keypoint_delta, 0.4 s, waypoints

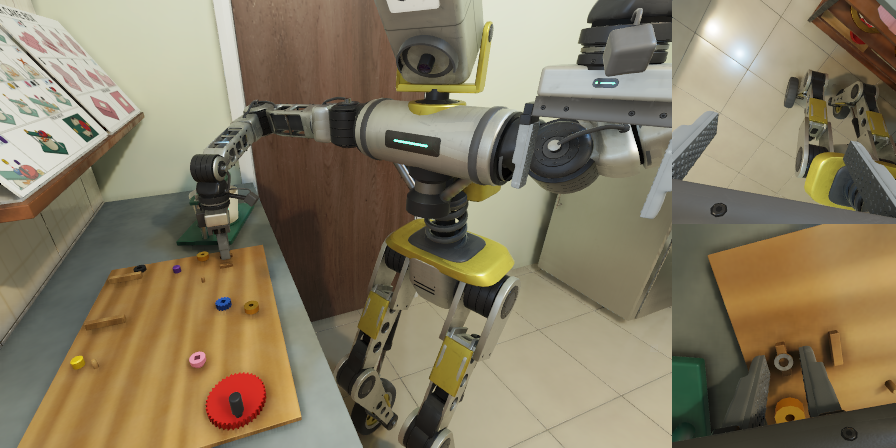R -284 414 709, 0 100 0, 29 0 -96, 27. L 257 132 339, 0 100 0, -67 0 74, 110. Base. Camera 441, -1 44 90, 100 3 0

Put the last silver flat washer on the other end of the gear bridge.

R500500500502500495498500506 L500500500
